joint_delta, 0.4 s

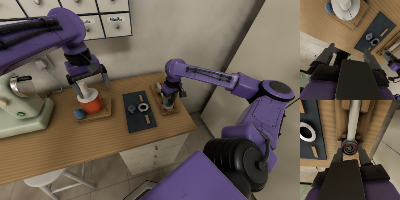R joints 117 87 65 120 -52 -111 70, 411 -378 61, 0 0 -100, -2 -100 0, 48. L joints 142 -14 40 59 16 -100 72, 516 -57 238, 0 0 -100, 0 -100 0, 94. Torso joints 599. Camera 115 -45 553, 55 -38 -75, -57 -82 0

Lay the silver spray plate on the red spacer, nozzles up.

R513377512464552514567500 L499500500499500500499500
